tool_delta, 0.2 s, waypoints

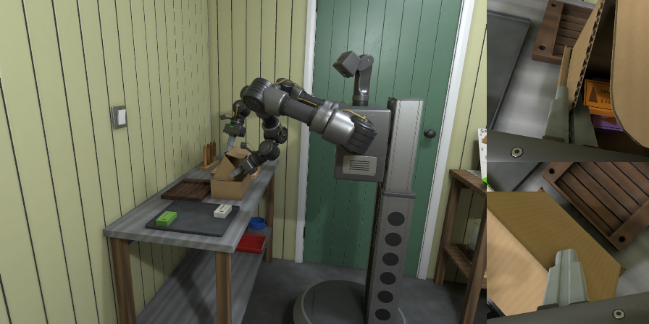R -72 312 1447, -31 90 -30, -69 0 72, 0. L -51 405 1312, -78 60 20, 26 2 97, 2. Base. Camera 522, 0 25 97, 100 0 0

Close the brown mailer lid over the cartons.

R499499503500499500500 L501500500500500500528 B500500500
